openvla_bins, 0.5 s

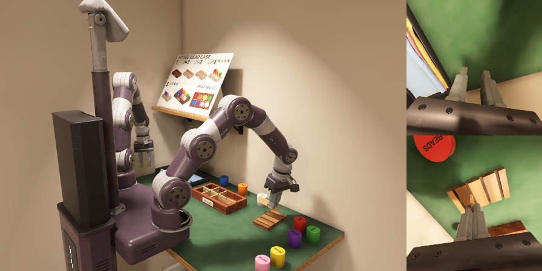R 273 265 1165, -11 91 40, -85 12 -51, 3. L -295 146 1532, 4 97 24, -99 8 -14, 27. Base. Camera 613, 0 -97 -24

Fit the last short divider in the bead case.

96 119 128 128 188 143 1 128 128 128 128 128 128 74 128 128 128
